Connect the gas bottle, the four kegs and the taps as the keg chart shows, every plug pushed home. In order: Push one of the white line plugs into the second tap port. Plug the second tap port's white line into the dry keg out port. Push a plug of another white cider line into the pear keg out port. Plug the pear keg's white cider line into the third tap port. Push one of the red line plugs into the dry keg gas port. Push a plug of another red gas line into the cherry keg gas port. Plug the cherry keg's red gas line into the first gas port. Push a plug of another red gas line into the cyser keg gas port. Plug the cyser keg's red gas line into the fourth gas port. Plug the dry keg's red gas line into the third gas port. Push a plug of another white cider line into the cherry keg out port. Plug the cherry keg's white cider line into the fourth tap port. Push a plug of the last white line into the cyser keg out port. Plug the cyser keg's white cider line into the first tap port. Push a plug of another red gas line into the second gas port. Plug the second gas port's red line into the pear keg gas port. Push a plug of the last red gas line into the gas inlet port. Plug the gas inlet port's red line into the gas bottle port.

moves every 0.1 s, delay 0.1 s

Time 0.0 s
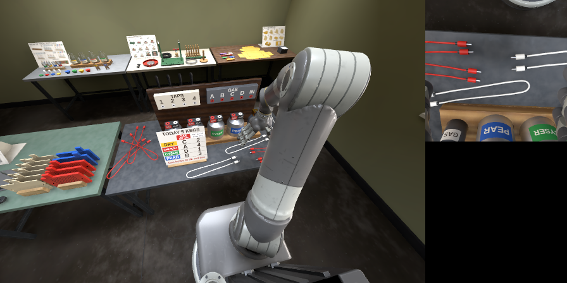C551 R562659384500600500402500482153t500408676i530590678m500590678r470590678e543532306

hold
Ri500503499r500503499
Ri500513494r500513494
Ri500520490r500520490
Ri500528482r500528482
Ri500522485r500522485
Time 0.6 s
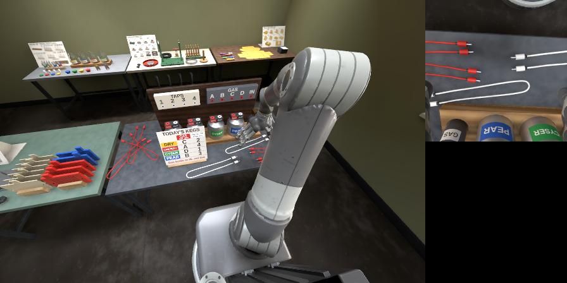C551 R562659384500600500402500482153t500408676i530609669m500590678r470609669e543532306

Ri500515489r500515489
Ri500507494r500507494
hold
Rt500501500m500499500
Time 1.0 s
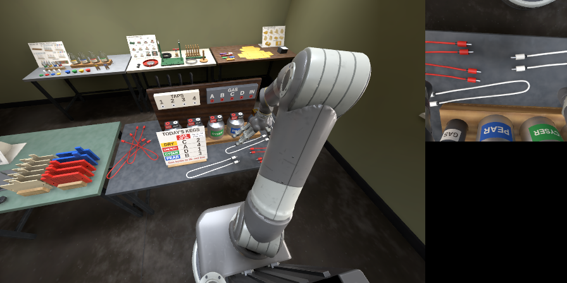C551 R562659384500600500402500482153t500407676i530623659m500590678r470623659e543532306

R497496500500498499500t500509500m500491500
R492490499500495496500t500512500m500488500
R485495497501488493500t500511500m500489500
R478508496502479490500t500509499m500490499
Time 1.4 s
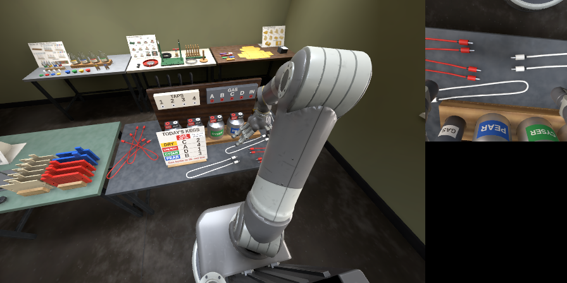C551 R560656384504600501403504476140t500417677i530620661m500580679r470620661e542532304

R477519497502473488500t500508499m500489499
R480525498502471488500t500507500m500489500
R484527498502470488500t500506500m500488500
R488527498502470488500t500507500m500488500
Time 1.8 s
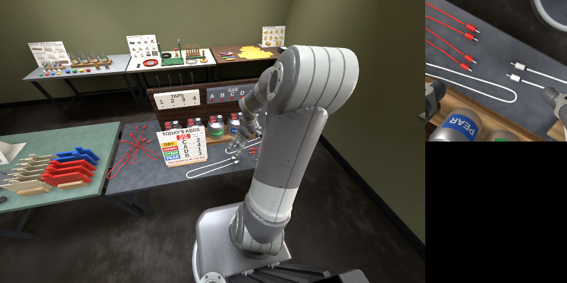C551 R551667383521597510427522435116t500426676i530620661m500565678r470620661e535531304

R492527498501471489500t500508500m500488500
R495526499500471489500t500508500m500488500
R498526499499471490500t500509500m500488499
R499526499498470490500t500509500m500488494
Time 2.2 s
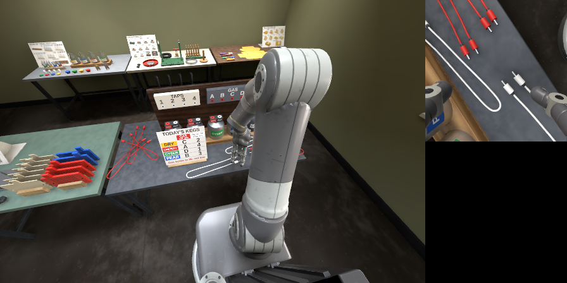C551 R548677383530593520462530413096t500433676i530620661m500553678r470620661e531533309

R501525498497470490500t500509499m500488488
R500524498496471491500t500510500m500487484
R500524498494471491500t500510500m500496493
R499523498493471492500t500510499m500497493
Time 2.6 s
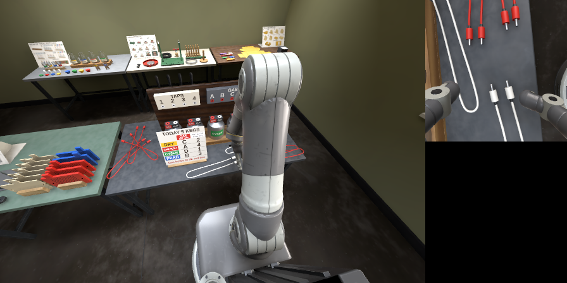C551 R548689382531591529515525404067t500445676i530620661m500535663r470620661e524539318

R497522498493471493500t500511493m500498497
R495521496493470494500t500512488
R492521495492470495500t500512484m500499499
R490521494492470495500t500510492i500504496m500496498r500504496
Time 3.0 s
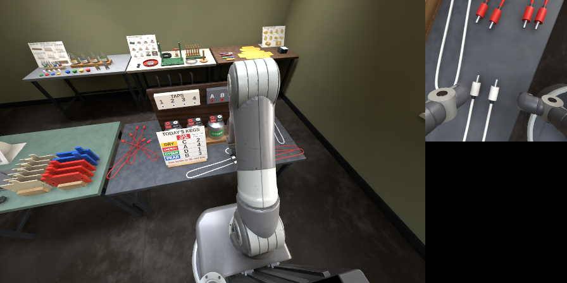C551 R546698381527591531554513417053t500458668i530620661m500534660r470620661e521542323

R490523495493472496500t500507501i500501499m500489496r500501499
R490524497494474498500t500498501i500505496m500501500r500505496
R492523499495480499500t500499496
R496520501497488500500t500499495i500505496m500506502r500505496
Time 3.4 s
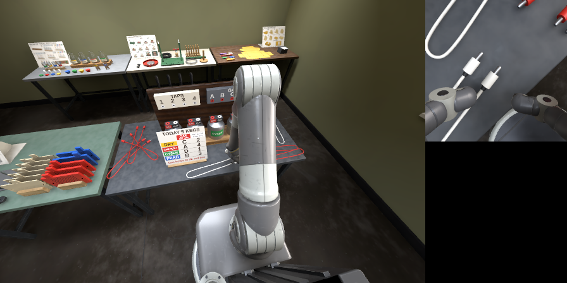C551 R542709379519593531583501445041t500464663i530620661m500529659r470620661e525548331

R498514501499494500500i500504496r500504496
R500506501t500500498i500502498r500502498
Rt500500499
hold
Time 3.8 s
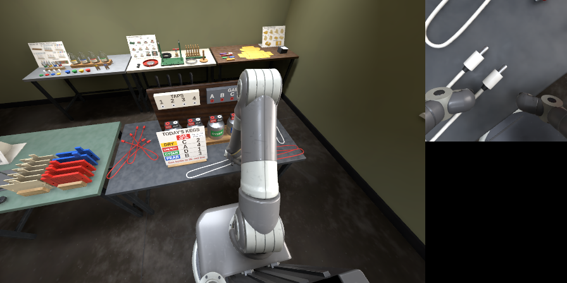C551 R541714379517594530588500452045t500464658i530624657m500533660r470624657e529553336

hold
R501504502499499501500
R501509504496497502500
R502513506495496503500
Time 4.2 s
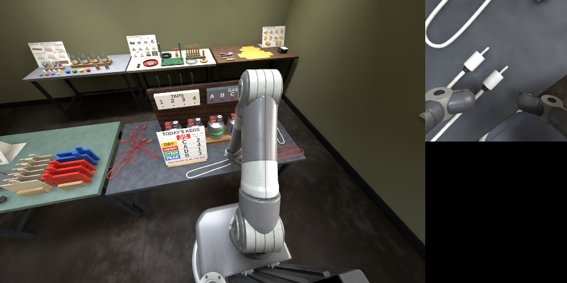C551 R541715380516594529588500453045t500464658i530624657m500533660r470625657e530553336

R502514507495497503500
R502514506495498503500
R501514506497498502500
R501513505
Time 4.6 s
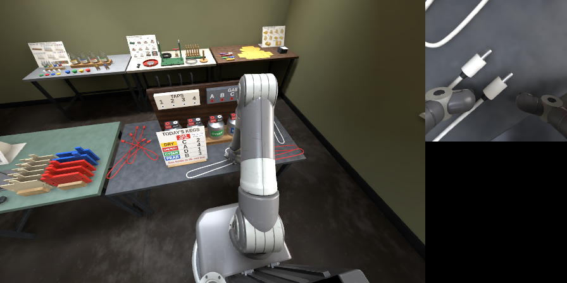C551 R542721383511597523590500457046t500464658i530624657m500533660r470625657e530558340

R501512505
R501510502500500500500
R500507501
R500504500
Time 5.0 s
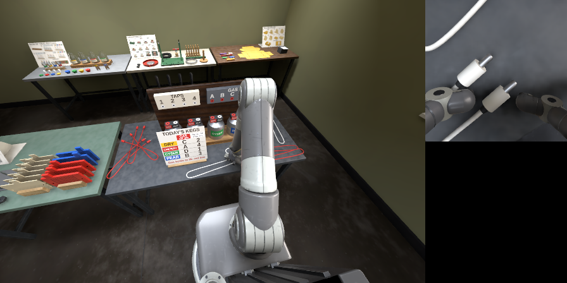C551 R542726384510597522591500457046t500464658i530624657m500533659r470625657e533563345

R500503500
Rm500501501
Rt500504500m500496501
R500503500
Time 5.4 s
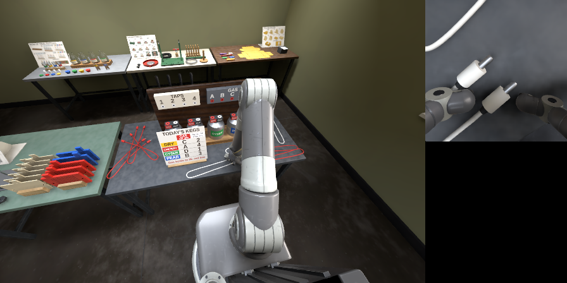C551 R542726384510597522591501458046t500464657i530624657m500533659r470625657e533564345

hold
Rt500506501m500496501
R500503500m500496501
hold
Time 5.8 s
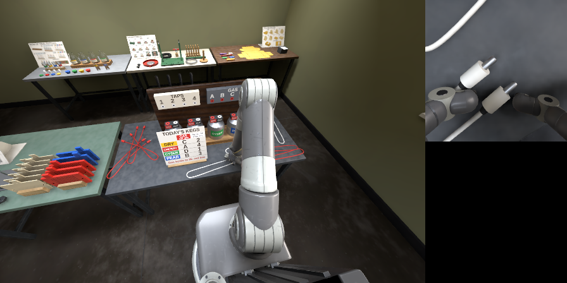C551 R542726384510597522591501458037t500468657i530624657m500528659r470625657e533564345

Rt500503500m500496501
Rt500503500m500496501
Rt500498500m500496501
Rm500496501
